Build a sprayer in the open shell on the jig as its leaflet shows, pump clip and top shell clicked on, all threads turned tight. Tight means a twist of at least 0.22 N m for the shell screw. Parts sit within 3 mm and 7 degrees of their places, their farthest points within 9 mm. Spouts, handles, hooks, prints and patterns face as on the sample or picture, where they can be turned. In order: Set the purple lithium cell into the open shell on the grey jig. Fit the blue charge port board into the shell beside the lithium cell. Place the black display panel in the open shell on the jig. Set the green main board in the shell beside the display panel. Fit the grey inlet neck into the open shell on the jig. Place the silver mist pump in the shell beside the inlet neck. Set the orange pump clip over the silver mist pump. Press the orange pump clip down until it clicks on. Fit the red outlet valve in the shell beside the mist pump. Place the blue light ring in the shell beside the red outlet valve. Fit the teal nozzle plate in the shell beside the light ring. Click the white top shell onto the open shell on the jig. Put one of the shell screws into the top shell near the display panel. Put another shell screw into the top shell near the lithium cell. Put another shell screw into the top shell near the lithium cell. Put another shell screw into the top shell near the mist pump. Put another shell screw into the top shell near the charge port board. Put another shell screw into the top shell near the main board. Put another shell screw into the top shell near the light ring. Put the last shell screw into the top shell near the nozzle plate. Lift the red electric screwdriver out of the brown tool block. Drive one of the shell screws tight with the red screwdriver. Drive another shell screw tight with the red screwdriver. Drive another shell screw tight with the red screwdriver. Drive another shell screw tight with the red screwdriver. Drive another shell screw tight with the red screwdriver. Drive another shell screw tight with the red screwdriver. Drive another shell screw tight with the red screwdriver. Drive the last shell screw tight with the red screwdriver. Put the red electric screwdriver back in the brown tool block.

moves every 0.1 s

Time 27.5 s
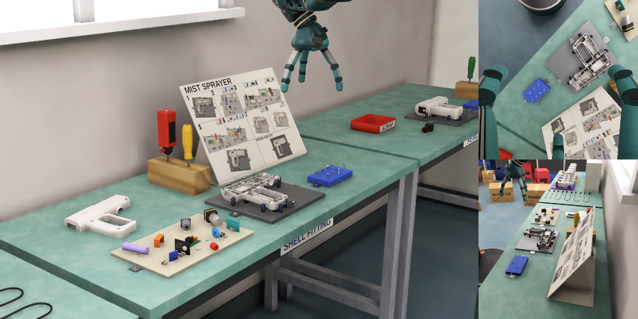C518 R549583683500600500407500537148t500416653i573542653m427542653e558515629

hold
B503500496
B510500487
B521499473
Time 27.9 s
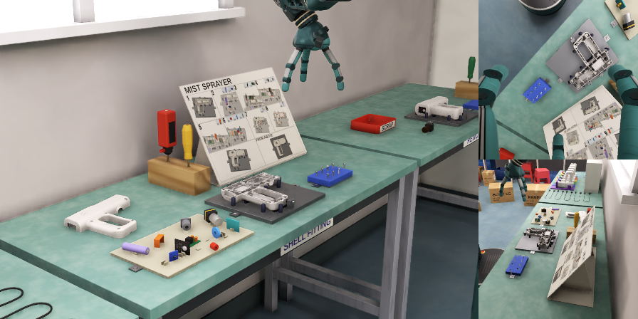C518 R551583684500600500408500539148t500416653i573542653m427542653e557515630

R499501502 B532499458
B542498446
B549497437
R499502502 B555496428
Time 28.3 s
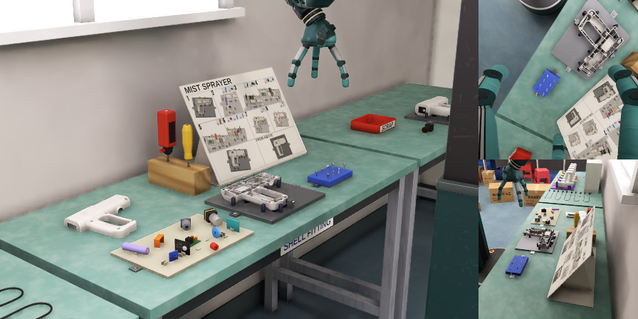C518 R558583700500600500415500553148t500416653i573542653m427542653e556515643

B559496424
R502500500 B562496422
B562495421
B559496422
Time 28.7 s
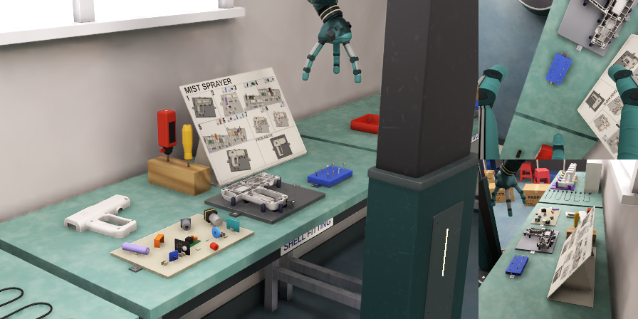C518 R572583719500600500430500571148t500416653i573542653m427542653e557514664

B555496428
B550497437
B542497446
B533498458
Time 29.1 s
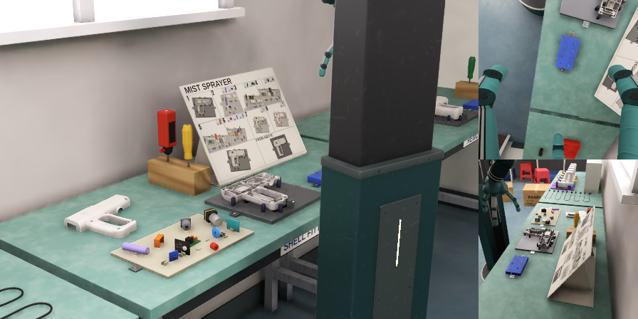C518 R586584732500600500443500582148t500416653i573542653m427542653e562515681

B523499471
R500498498 B512499486
R498498498
hold
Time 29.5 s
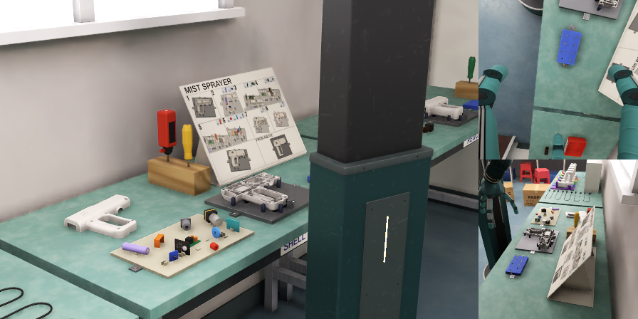C518 R588584734500600500446500584148t500416653i573542653m427542653e564515686

hold
hold
hold
hold
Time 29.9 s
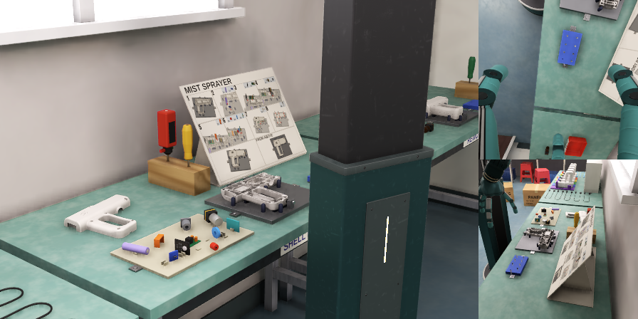C518 R589583734500600500447500585148t500416653i573542653m427542653e564515686

hold
hold
R500502499 B500500500
R497514502503501499500t500506500i495497500m505497500
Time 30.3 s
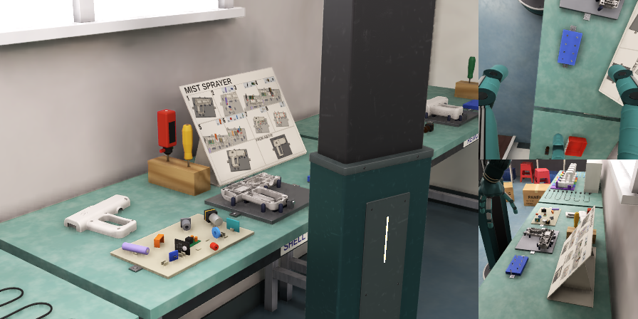C518 R589584734500600500447500585148t500416653i572542653m428542653e564515686

R493529505506503498500t500512500i490494500m510494500
R486545504509505497500t500511500i490494500m510494500
R481550502511506497500t500508500i491495500m509495500
R479545496513506497500t500506500i491495500m509495500
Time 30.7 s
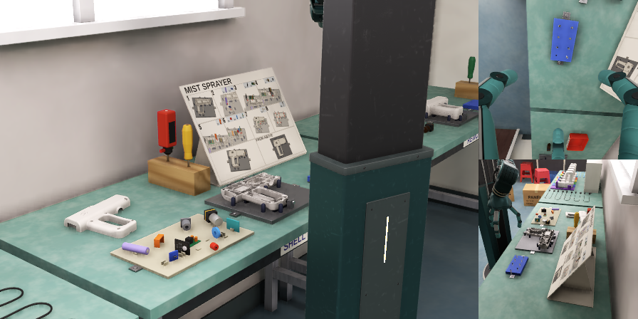C518 R583602736504599513453490588122t500430653i560535653m440535653e560532680

R481534492514505497500t500505500i491495500m509495500
R481529488515504498500t500506500i491495500m509495500
R476528483516505499500t500507500i491495500m509495500
R469528475517507501500t500508500i490494500m510494500
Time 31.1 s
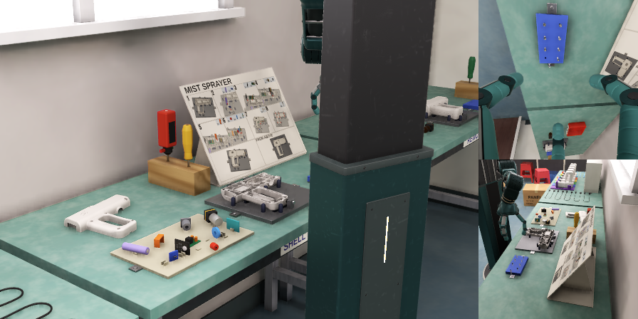C518 R574614730508594533459473587099t500438653i548528653m451528653e554556664

R461525466517508503500t500508500i490494500m510494500
R457520459517509505500t500508500i490494500m510494500
R455515455514509507500t500508500i490494500m510494500
R456512453511509510500t500508500i489494500m511494500
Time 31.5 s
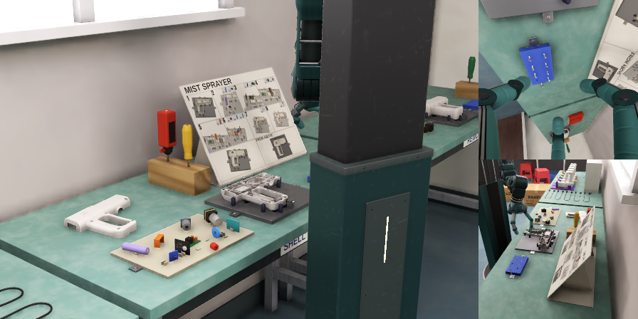C518 R557622713506585552473452583073t500449653i536521653m464521653e546574636

R456511453507509512500t500510500i489494500m511494500
R456510453504509514500t500512500i489493500m511494500
R456510454501508515500t500512500i495497500m505497500
R456510454499508516500t500513499i495497499m505497499
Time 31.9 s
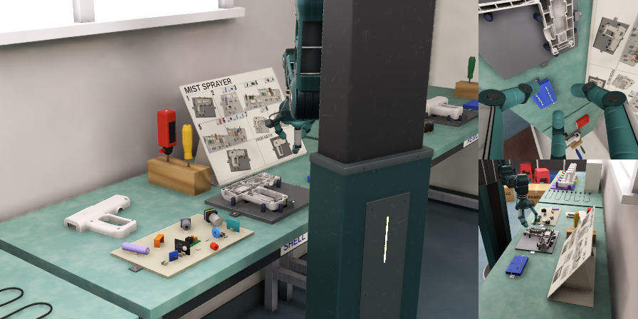C518 R539626693497583555494445583048t500463653i526515653m474515653e544579613

R456510455495508516500t500507499i498499499m502499499
R456510455492508516500t500508497i487492495m514492495
R456510455489508516500t500502500i499499500m501499500
R456511455486508515500t500503501i502501501
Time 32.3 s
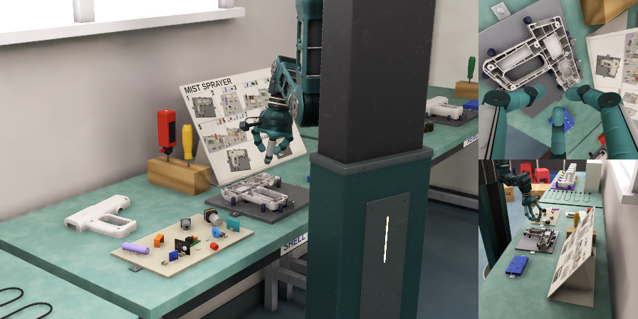C518 R521630674485588546515456589033t500471652i519511651m481511651e545580600

R455510456483508512500
R455510457481508508500t500505499i494497498m506497498
R454510456479508504500t500501500i501501500m499501500
R453510457478509500500i502501501
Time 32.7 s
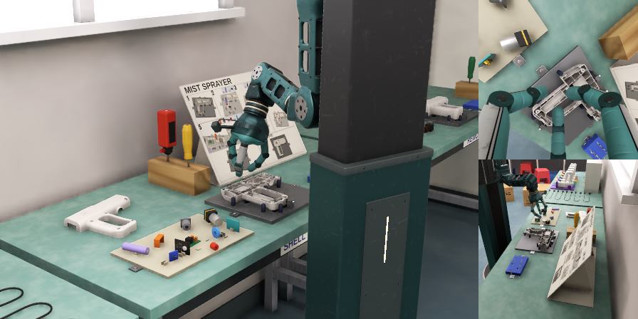C518 R503634654482596523529482594032t500474652i520512651m480512651e548579598

R452510457480509496500
R452510457483508494500m498501501
R451510456487507493500
R451509457490507492500
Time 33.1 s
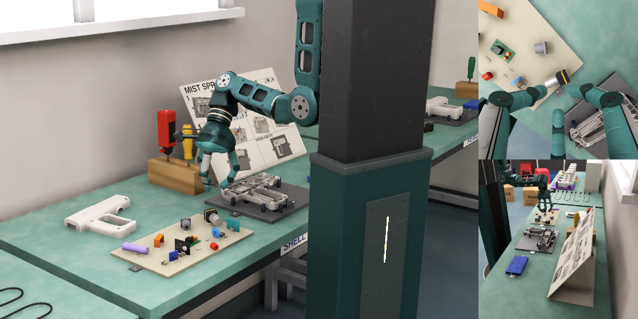C518 R485638635494600504539499592037t500473652i523513653m477513652e545580604

R451508457494505493500
R451508457497502496500
R451509457
R450509457
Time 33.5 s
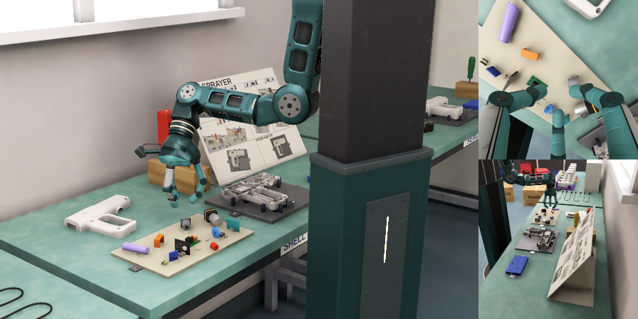C518 R466642616501600501542499591037t500473652i523513653m477513653e536579608

R451508458
R453507459
R459506465
R468504474
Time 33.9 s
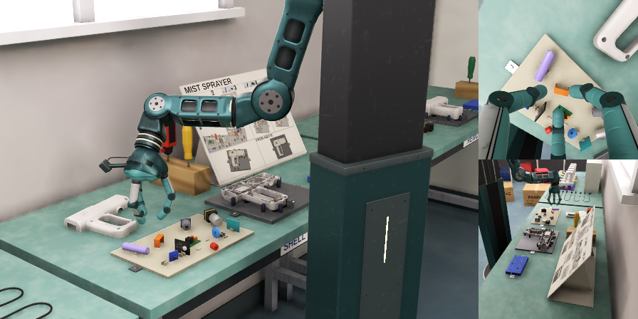C518 R450645600501600500542499591037t500473652i523513653m477513653e523577608

R480502485
R491501494
hold
hold
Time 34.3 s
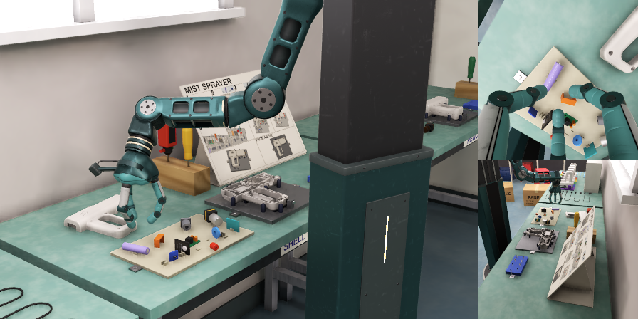C518 R446645597500600500542500591037t500473652i523513653m477513653e519576607

hold
hold
hold
R499500501
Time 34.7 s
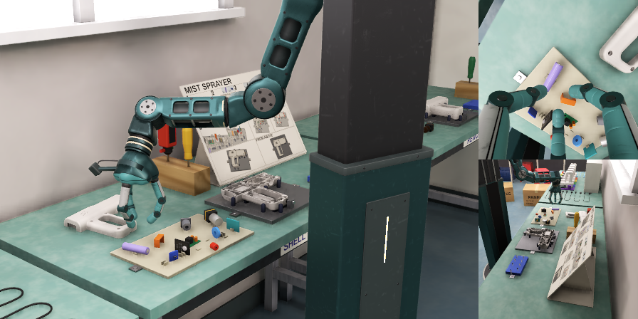C518 R446645597500600500542500591037t500473652i523513653m477513653e519576607

hold
hold
hold
R498512497
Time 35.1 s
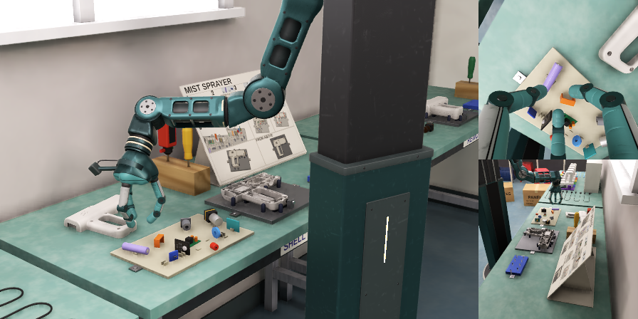C518 R446646598500600500542500591037t500473652i523513653m477513653e518576607

R497524494
R497532494500499500500
R498532496
R499525498
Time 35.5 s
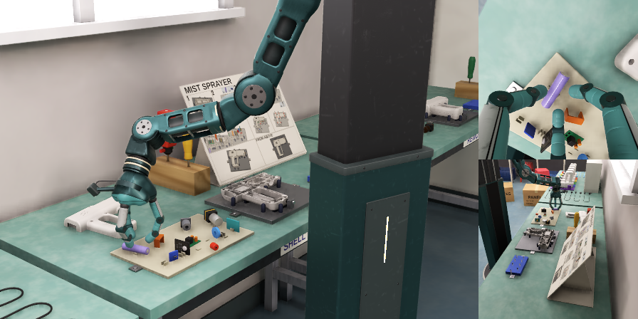C518 R445658596500600500541500591037t500473652i523513653m477513653e513574607

R500515499
R500507500
hold
hold
hold
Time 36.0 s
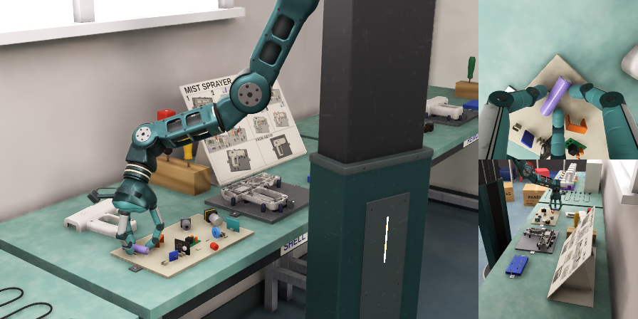C518 R445661595500600500542500591037t500473652i523513653m477513653e511573607

Rt500505500i495497500m504497500
Rt500510500
Rt500505500i495497500m505497500
Rt500505500i495497500m505497500
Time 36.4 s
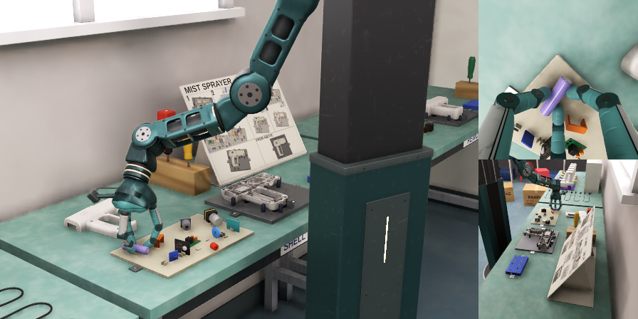C518 R445661595500600500542500591026t500479653i519511653m481511653e511573607

Rt500499500m505497500
Rt500504498i496497497m503498498
Rt500507497i492495495m507496496
Rt500511496i489494494m510494494
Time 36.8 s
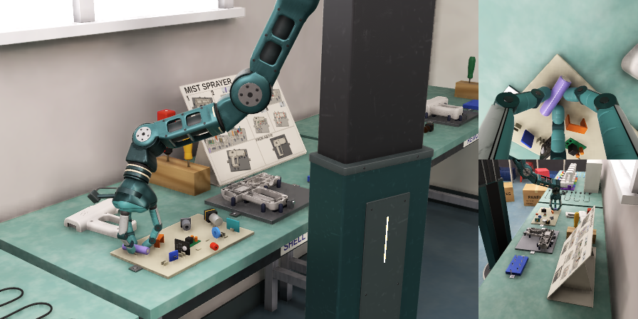C518 R445661595500600500542500591021t500479653i515509651m484509652e511573607

R500497500i491495495m509495495
R499491500t500510496m509495495
R505485504
R513481511
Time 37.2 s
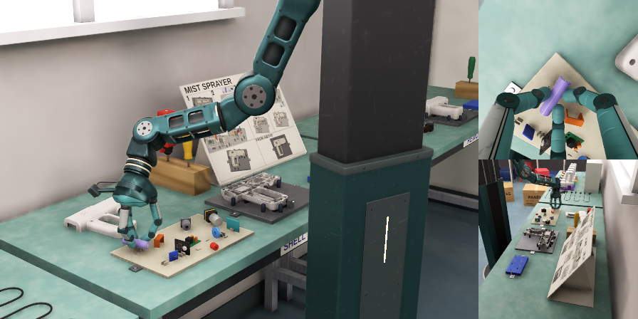C518 R446657596500600500541500591018t500480653i513508650m486508650e513574607

R526482521500502500500
R537487532500503500500
R545493539500504499500
R547496540500505499500
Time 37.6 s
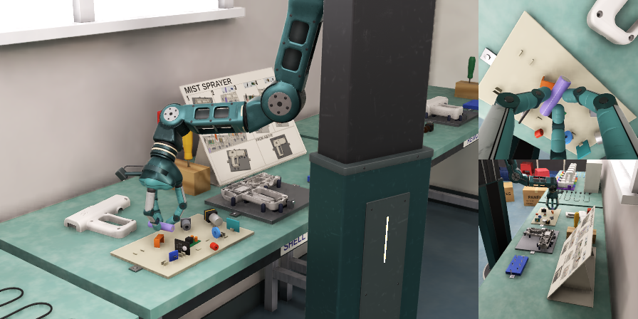C518 R461652610500600500545500589018t500480653i513508650m486508650e529578609

R547496541500505499500
R547497541500505499500
R547497541501505500500
R548497541501506500500
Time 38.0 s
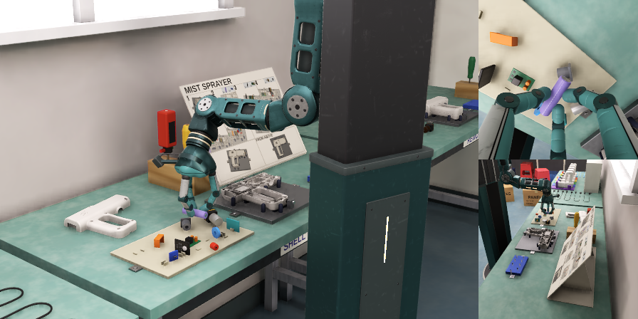C518 R480650627499600499552501585018t500480653i513508650m486508650e542580606

R548496541501506499500
R547497541501506499500
R547497541501505499500
R547497541500505499500
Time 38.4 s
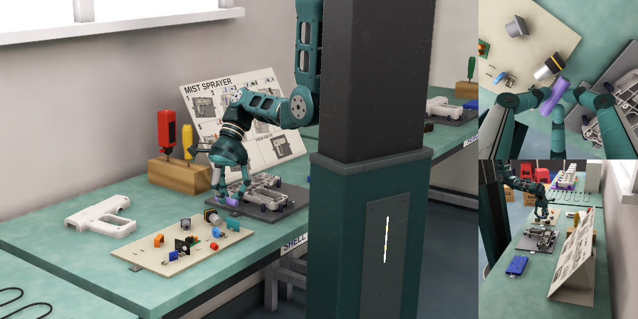C518 R499649644499600500559501581018t500480653i513508650m487508650e545580604

R546497541500505499500
R546497541501504499500
R541498536501503499500
R533501529
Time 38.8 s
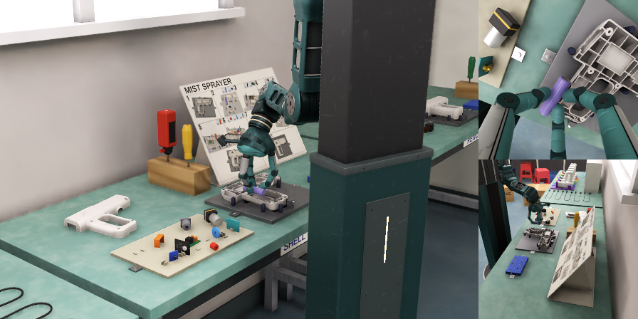C518 R516648659499600500563501578018t500480653i513508650m487508650e543580609

R522505519500501499500
R510508510
R503508503
hold
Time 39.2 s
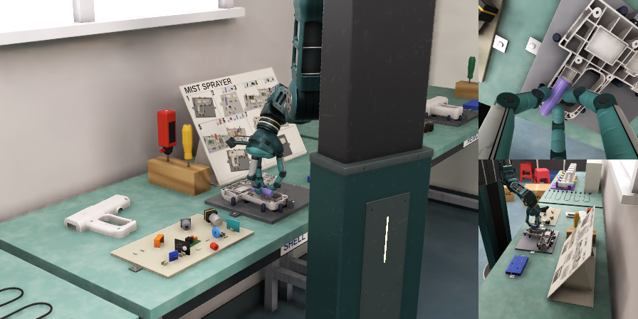C518 R520650663499600500563501577018t500480653i513508650m487508650e543579613

hold
hold
R499502502
R498504505500499499500
R497505507500498500500
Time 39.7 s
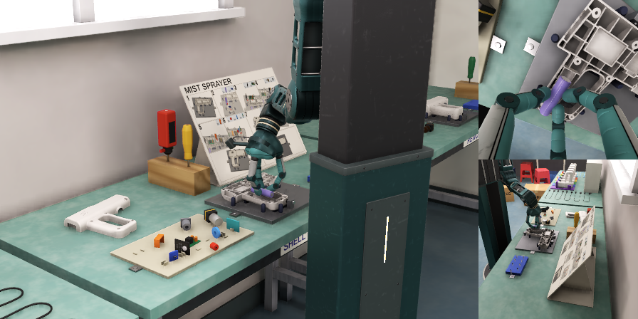C518 R520651664500600500563500578018t500480653i513508650m487508650e543579614

R497504507500497500500
R498504505
R499503502
R500502500
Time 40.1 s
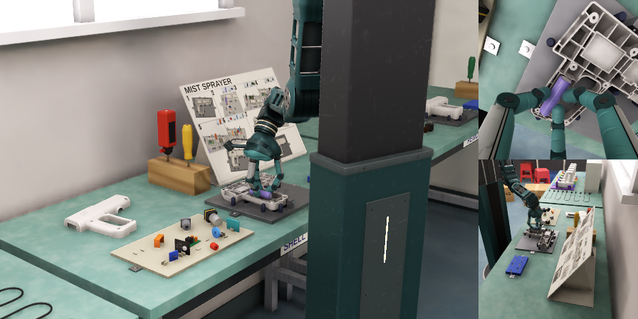C518 R519653666500600500561500579018t500480653i513508650m487508650e542579617

R500502500
R500503500
R500503500
hold
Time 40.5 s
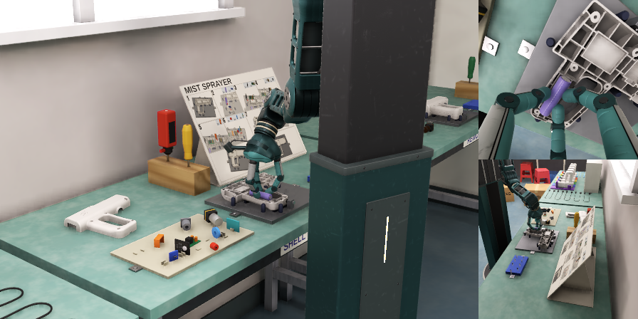C518 R519654666500600500561500579018t500480653i513508650m487508650e542579617

hold
Ri493496497
Rt500507497i497498499m503498499
Rt500500499i504502501m496502501
Rt500495500i508505502m492505502
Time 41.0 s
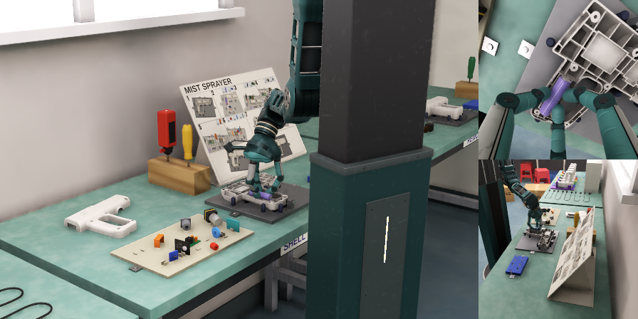C518 R519654666500600500561500579020t500479653i514508651m486508651e542579617

Rt500495500i509505502m491505502
Rt500496500
Rm497502501
Rt500500499m499500500
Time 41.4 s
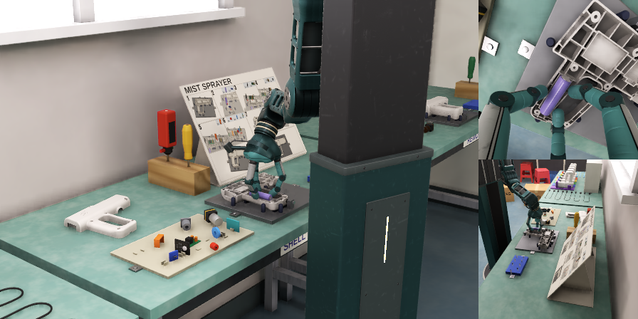C518 R519654665500600500561500579035t500474652i522513653m477513653e542579617

hold
R500496500
R500490500
R500484500t500500501
R500482500i499500500
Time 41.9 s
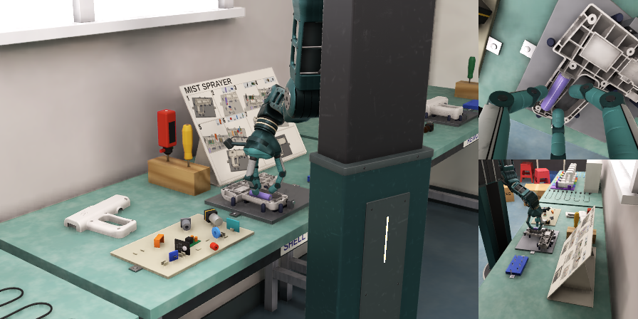C518 R519650666500600500561500579036t500474652i523513653m477513652e542579616

R500488499
hold
R500500500
hold
Rt500504500i497498500m502499500
